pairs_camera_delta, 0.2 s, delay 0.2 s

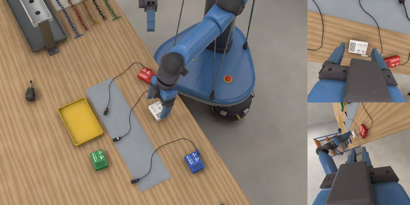R -11 -285 1772, 1 100 -8, -3 8 100, 20. L 13 10 1667, -20 59 78, -50 -75 44, 82. Camera 1498, -1 -51 -86

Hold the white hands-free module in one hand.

R: position x=+0 y=+0 z=+0 rotation rx=+0.0 ry=-0.2 rz=+0.1 | L: position x=+0 y=+8 z=+14 rotation rx=+0.0 ry=+0.0 rz=-0.1
